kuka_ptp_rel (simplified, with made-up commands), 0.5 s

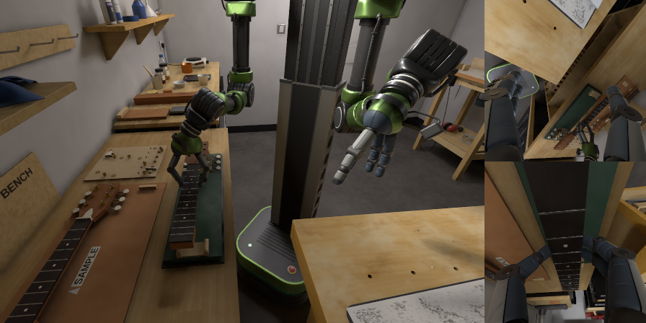R joints -20 -3 112 -32 -78 -105, 517 -103 107, 26 22 -94, -64 77 0, 39, tips 0 -27 144, 12 29 146, -12 29 146. L joints 32 -3 141 40 -92 149, 440 324 273, 27 -9 -96, 91 -31 29, 126, tips 0 75 145, 12 -74 147, -12 -74 147. Torso joints 756. Base. Camera 880 360 557, -67 -49 -56, -58 81 -2

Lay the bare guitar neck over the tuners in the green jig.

R: PTP_REL {A1 -0.49, A2 -1.15, A3 -0.42, A4 -0.43, A5 1.09, A6 1.26}
R: GRIP(24.4)
